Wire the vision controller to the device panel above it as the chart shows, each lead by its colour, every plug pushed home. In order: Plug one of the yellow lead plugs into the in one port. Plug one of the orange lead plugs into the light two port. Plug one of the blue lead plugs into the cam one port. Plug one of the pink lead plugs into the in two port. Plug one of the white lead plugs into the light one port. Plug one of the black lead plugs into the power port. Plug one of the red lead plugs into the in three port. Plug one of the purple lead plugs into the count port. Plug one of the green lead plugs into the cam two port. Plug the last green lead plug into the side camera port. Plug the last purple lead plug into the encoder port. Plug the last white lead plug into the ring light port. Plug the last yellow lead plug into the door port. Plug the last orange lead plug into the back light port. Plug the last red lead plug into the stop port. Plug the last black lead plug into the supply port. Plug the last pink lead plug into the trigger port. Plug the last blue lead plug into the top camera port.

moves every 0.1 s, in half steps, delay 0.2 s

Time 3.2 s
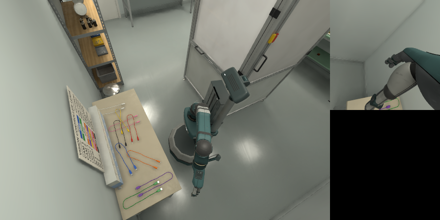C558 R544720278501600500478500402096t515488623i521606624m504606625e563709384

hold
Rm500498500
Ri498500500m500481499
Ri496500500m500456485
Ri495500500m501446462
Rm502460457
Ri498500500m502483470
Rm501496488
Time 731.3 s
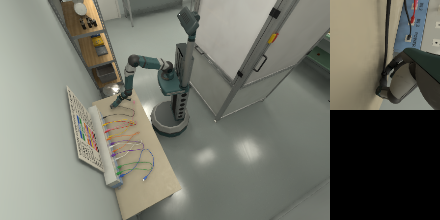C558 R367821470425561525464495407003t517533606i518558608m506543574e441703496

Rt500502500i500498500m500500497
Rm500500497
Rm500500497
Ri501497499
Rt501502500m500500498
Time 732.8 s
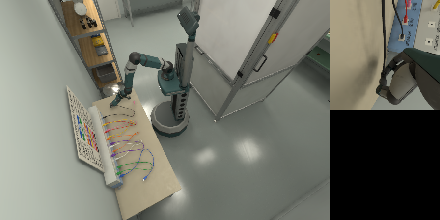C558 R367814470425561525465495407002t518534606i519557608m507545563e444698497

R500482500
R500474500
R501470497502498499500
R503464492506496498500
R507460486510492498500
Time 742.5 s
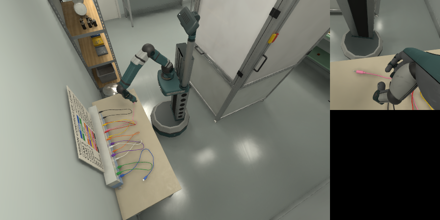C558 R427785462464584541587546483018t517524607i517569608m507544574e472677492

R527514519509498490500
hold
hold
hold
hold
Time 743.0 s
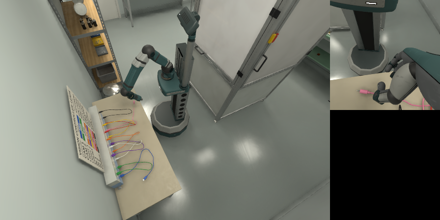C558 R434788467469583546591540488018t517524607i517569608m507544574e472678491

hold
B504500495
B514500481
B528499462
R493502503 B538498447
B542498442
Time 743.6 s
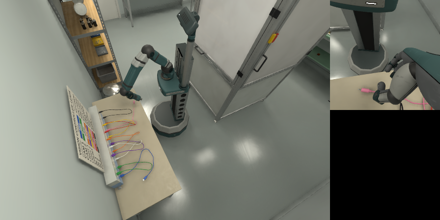C558 R429788469471583547590541485018t517524607i517570608m507544574e464678492

B538498448
B529499460
B515499480
R506498498
hold
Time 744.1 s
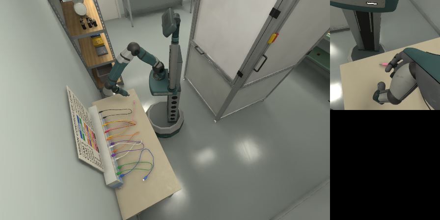C558 R400789484480583552586540469018t517524607i517570608m507544574e442678499

hold
hold
R500500500
hold
hold
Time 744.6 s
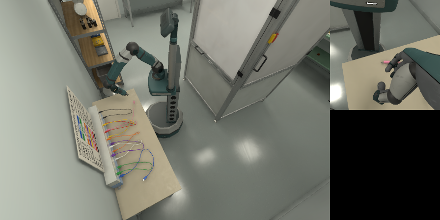C558 R400788484480583552586540469018t517524607i517570608m507544574e442678499

hold
R512502493503496492500
R526506485509490486500
R538512476515486477500
R545518473520484470500
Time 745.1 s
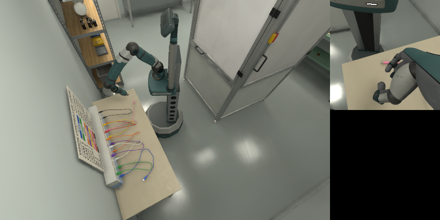C558 R403788483481583553588538472018t517524607i517570608m507544574e442679497

R547526473523482467500
R547534473526480464500
R546542475525482466500
R542550477523484471500
R534560482517486478500
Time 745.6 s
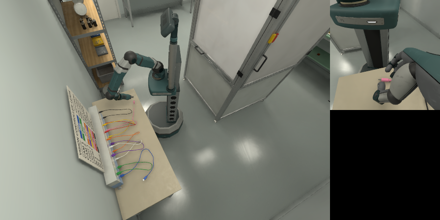C558 R415795476494574567599514493018t517524607i517570608m507544574e436694480

R525566488512490487500
R515562494506494493500
R507550497
R503528501
hold
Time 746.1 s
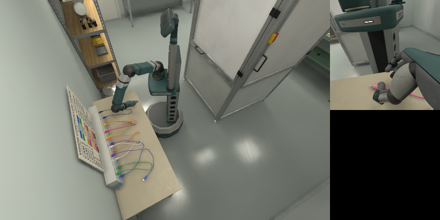C558 R423810472497565576600500504018t517524607i517570608m507544574e433710469

hold
R500500500
R499502503t500505500i500496500
R501508513500502496500t500505498i500495498m500500499
R501514525500502494500t500504500i500497500m499500500
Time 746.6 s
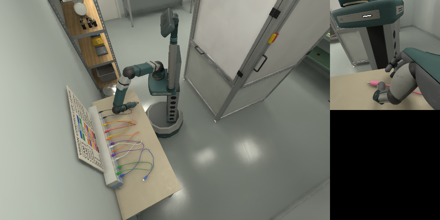C558 R423813472497566575600500504018t517524607i517569608m507544574e433710469

R501522530500504494500t500504498i501496498m500500499
R500526528500504494500t500500501i500500501m500500501
R500528517t500501499i500496499m500500499
R500526506t500498501i499501501m500500501
R501522502500500500500
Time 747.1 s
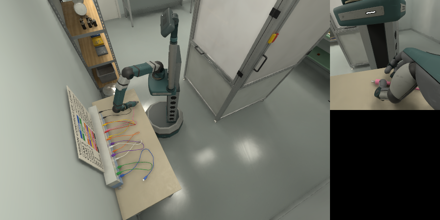C558 R423818478503566575600495501010t517530606i518564607m506544574e429714471

R500516500t500499501
R500508500
hold
hold
hold
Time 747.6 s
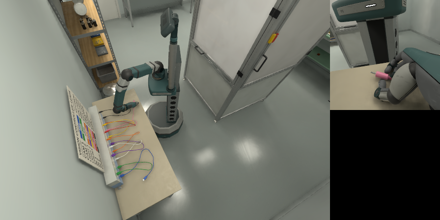C558 R423822479503566575600495501011t518529606i517565607m506544574e428717470

hold
Rt500505500i501495500
hold
Ri501495500
Ri500495500
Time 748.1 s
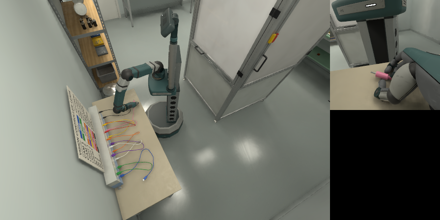C558 R423822479503566575600495501008t518531607i518563608m506544574e428717470

Ri500498500
Rt500499500
Rt500501499i501497499m500500499
Rt500503498i501495498m500500497
Rt500504498i501494498
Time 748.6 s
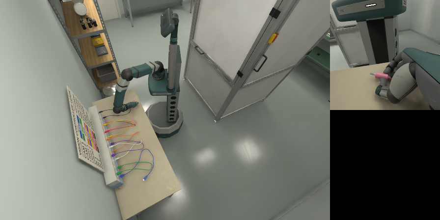C558 R423822479503566575600495501004t518533606i518559608m506544574e428717470

Rt500505498m500500497
Rm500500497
Ri500495498m500500497
Rm500500497
R500496500t500508496i501492496m500500497
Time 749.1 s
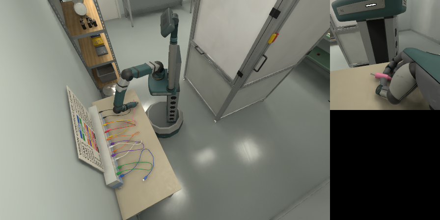C558 R423822479503566575600495501002t518534606i519557608m507544569e428717470

R500486500t501510495i502490495m500500497
R502472499m500500497
R501462497
R503454497m500501498
R503450497501500502500
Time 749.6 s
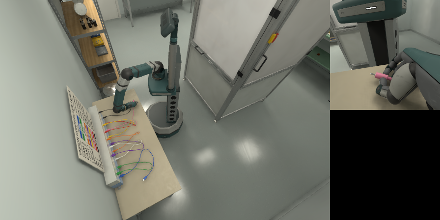C558 R424818479503566575600495501001t518534606i519556608m507544564e429713471

R504452494503502507500
R505456491506504510500
R507464491509506516500
R507472491509510522500
R509478490510512524500
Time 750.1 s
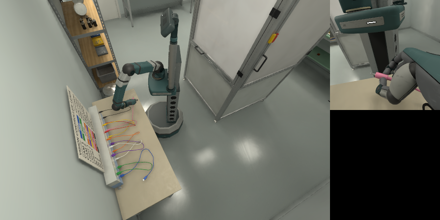C558 R425806477499564577600501500002t518534606i519556608m507545563e434703473

R510482487510514526500
R510486487511516528500
R508486488509518529500
R509486490509518529500
R508486488507518529500
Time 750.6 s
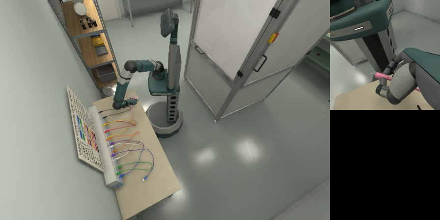C558 R427800474494555583596526489002t518534606i519556608m507545563e439697474

R508486488507520527500
R506486489507520527500
R507486491507522527500
R508486488507522527500
R508486488506522526500
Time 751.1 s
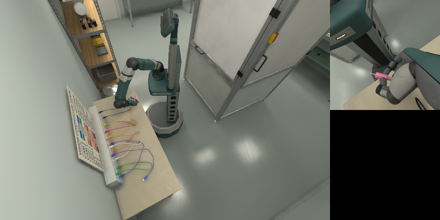C558 R429796471496548588582552476002t518534606i519556608m507545563e444691476

R506486489504524526500
R507484491503524525500
R507484491503524525500
R506486489505526524500
R506486487503528525500
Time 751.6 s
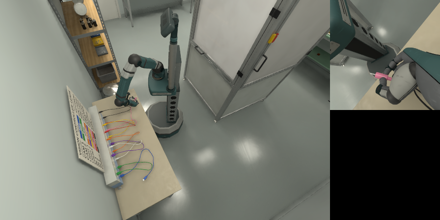C558 R432792468504543590560571463002t518534606i519556608m507545563e448686479

R504484490503528525500
R504484488503528523500
R501486487502528521500
R500488483502528521500
R497488482500530522500
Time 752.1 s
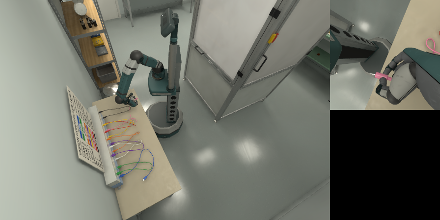C558 R434788464518542589532583454002t518534606i519556608m507545563e452681482

R496488478500530522500
R494488479501530519500
R494488479501530519500
R494490479499532520500
R496490478499532520500
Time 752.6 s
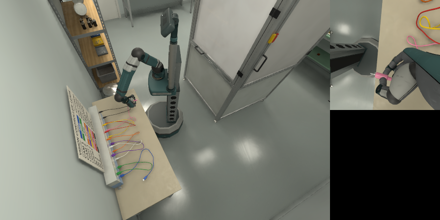C558 R434785458533546582502587450002t518534606i519556608m507545563e454679485

R496488478498532518500
R494488479498532518500
R494488479498532516500
R494488479498532516500
R496488480498532516500
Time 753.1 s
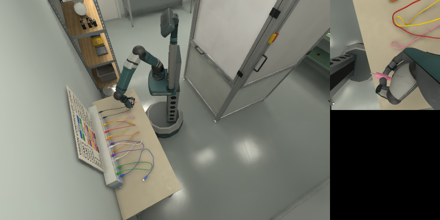C558 R433782452547554570472584454002t518534606i519556608m507545563e456676487

R496490480496532517500
R496488480495532515500
R496488480497534514500
R496488478496534512500
R496488478494532513500
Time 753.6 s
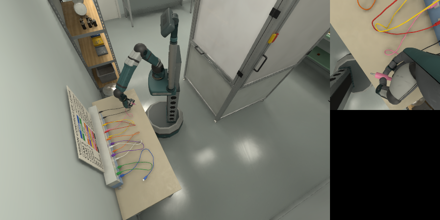C558 R432779445558563552448577464002t518534606i519556608m507545563e459673490

R496488480494532513500
R495490483494534511500
R493490483494534511500
R491490484494534511500
R490492485493534509500
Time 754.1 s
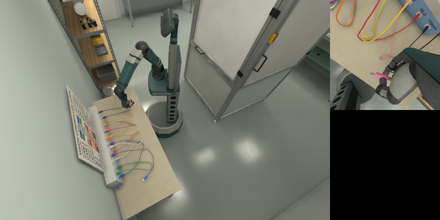C558 R431777439563572529430569480002t518534606i519556608m507545563e461671494

R486494486493534509500
R482494488492534507500
R483494490494534507500
R483496490492534507500
R482496492492534507500
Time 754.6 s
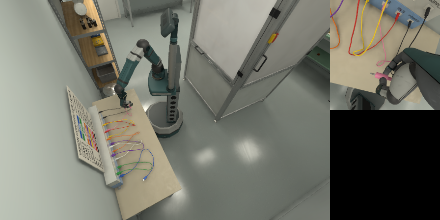C558 R427775434562578504422562500002t518534606i519556608m507545563e463669496

R482496492491534506500
R481496490491532506500
R483496490491532506500
R483496490491532506500
R484496491491532504500
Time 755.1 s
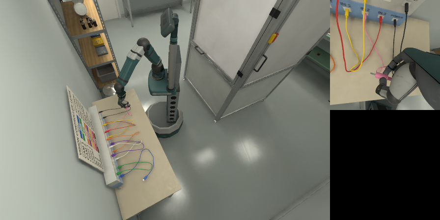C558 R422774430555581480421559520002t518534606i519556608m507545563e463668498

R483496490491532504500
R483496490491534504500
R483496490489534504500
R483498490488532503500
R483498490490530502500
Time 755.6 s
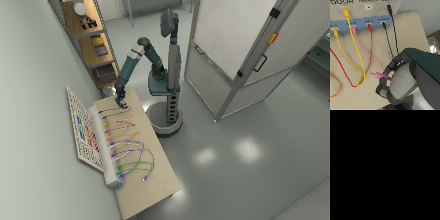C558 R417773426543580457429559538002t518534606i519556608m507545563e464668500

R481498490490530502500
R481498490488532503500
R480500493486532501500
R478502494486532501500
R475504493487530501500
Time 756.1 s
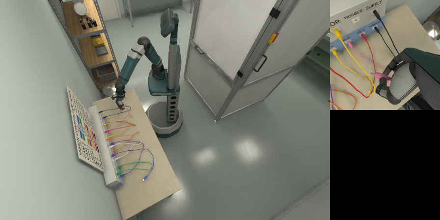C558 R412773423526575439441563551002t518534606i519556608m507545563e464668500

R474506495486530501500
R480506497487524501500
R489502500
hold
R500498500500500500500
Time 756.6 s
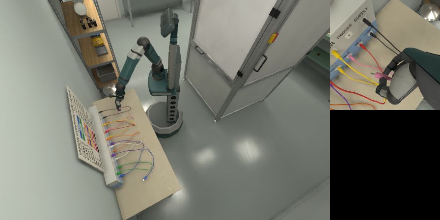C558 R405774421509567426454569556002t518534606i519556608m507545563e463668499

hold
R494502500497506499500
R481506497491518499500
R474508493485528500500
R472508494483530500500
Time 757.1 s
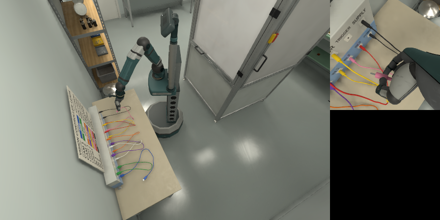C558 R403774420504565424458570557002t518534606i519556608m507545563e463668499

R473508496483528500500
R470510495483528500500
R467514494482528498500
R465518493483526500500
R462522491483524500500
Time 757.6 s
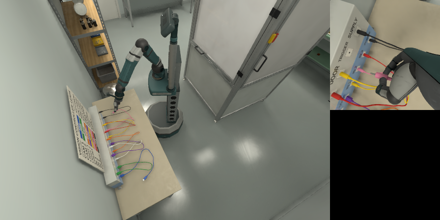C558 R395776418483552416473579555002t518534606i519556608m507545563e459670497

R461524490486520501500
R464524491487516501500
R467524492490512502500
R472522494
R479516496498504501500
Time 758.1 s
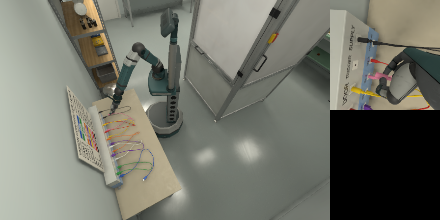C558 R385782415468541414482586548002t518534606i519556608m507545563e453675491

R487508499
R494504500
hold
hold
hold
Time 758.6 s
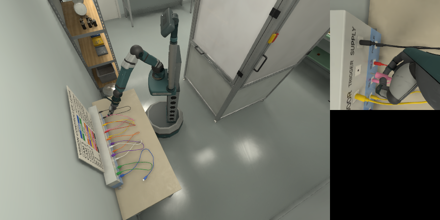C558 R381785414466540415482586547002t518534606i519556608m507545563e450678489

R492500497501498502500t500515492i503485491
R484500493503496503500t501520488i504482487
R480502493505494502500
R480502493507494501500i504481487
R480502493507494501500t501517491i503484490m500500499
R482500492t501513493i503487492m500501498
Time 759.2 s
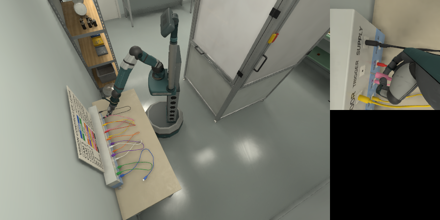C558 R378785412469542415479584549001t518534606i519556608m507545563e448679488

R488500496503498501500t500510495i502490494
Rm499500500
Rm500499501
hold
hold
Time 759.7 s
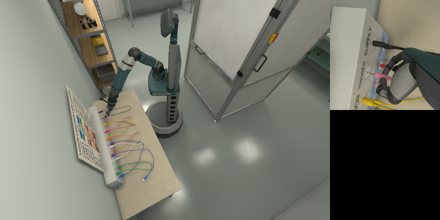C558 R375785411471544415477583551002t517534607i520556608m506545562e447681487

R495500498501502497500
R490500496502506495500
R487500494
R489500494501502497500
R492500497
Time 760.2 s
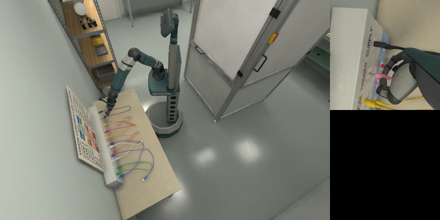C558 R373785410470545416481583552001t517534607i520556608m507545562e446682486

Rt503511494
Rt504513493i501487492
Rt504515492i501486491
Rt504517490i502484489
Rt505519489i504483489
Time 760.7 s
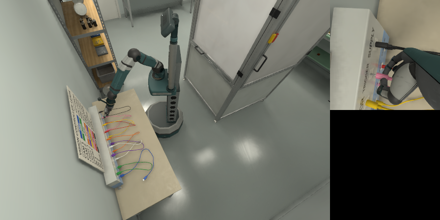C558 R373785410470546416481583552001t516534607i519556608m507545562e445682486

Rt505521487i504481487
R497500497
R494500496
R491500495
hold
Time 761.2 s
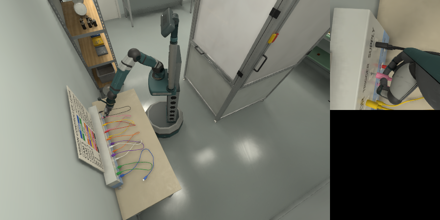C558 R373785410470546416481583552001t516534606i519556608m507545562e445682486

hold
R499498498
R507500501
R512504502500498500500
R515506500t504519489i504483489
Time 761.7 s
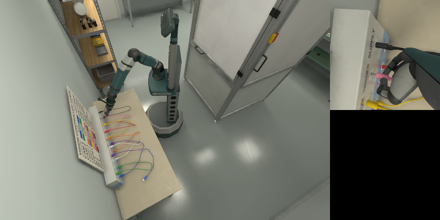C558 R373785411470546416481583552001t517535606i519556608m507545562e446682487

R511502500t503515492i503486492
Rt502511494i502490494m500501499
Rt501510495i502491494
hold
Rm500500501
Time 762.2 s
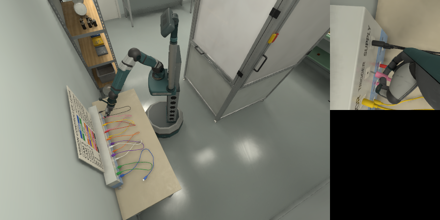C558 R375786411471546416481583552001t519534607i519556608m507546561e446681487

R500500500502498499500
R500498500508492499500t501511495i502489494
R498498501513484499500t501511494
R496496501516482498500t501512494i502489493
R496498501516482498500i502488493
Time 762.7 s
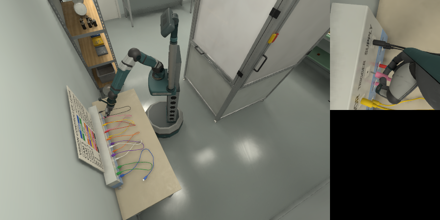C558 R375786411476550417478580555001t519535606i519556608m507546562e446682486

R498498501510488498500
Rt501513493i500487491
Rt502512494i497488492
Rt503510494i497490493
Ri499490494
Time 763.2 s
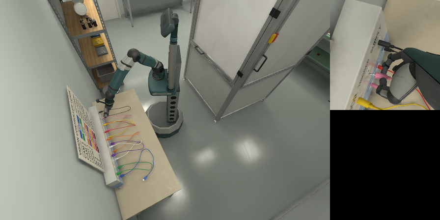C558 R375786411483557419474576559002t517534607i522556608m507546562e445682486

hold
hold
hold
hold
R499502498
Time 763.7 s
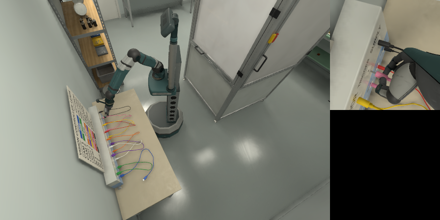C558 R375786411483557419474576559002t519534606i519556608m507546562e445682486

R500504496
R498502494
R493500494t501511495
R490498497i502489494
R488498498t501512494i502489493
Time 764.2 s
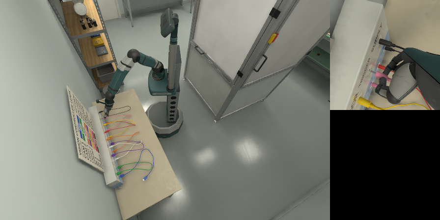C558 R374786410483557419474576559002t519534606i519556608m507546562e444683485

Ri501488492
Rt501514493i501486490
Rt502516492i501484489
Rt502518490i501482487
Rt503517491i503483488
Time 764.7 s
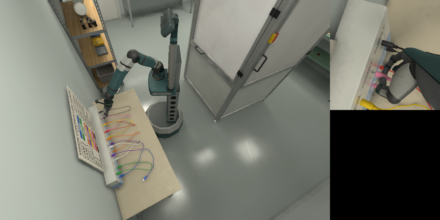C558 R373786410483557419474576559001t519535606i520556608m507546562e444684485

Rt502516492i503485490
hold
Rt503516491i504484489
Rt502514493i503487491
hold
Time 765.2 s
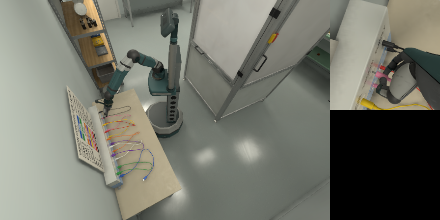C558 R373786410483557419474576559001t519535606i519556608m507546562e444684485

R498500501t502516492i503485490
R496498501500502500500
R494496500498504501500t503517490i504483488
R493496499494506502500t503519488i504481486
R492498497491508504500t503520488
R492500497489510504500
R493500499489510504500
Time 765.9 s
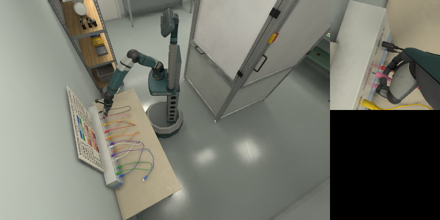C558 R372786410480554418475578558001t518535606i518556608m507546562e444684485

R492498497488510503500
R490498496492508501500
R484498493494506502500
R483498494
hold
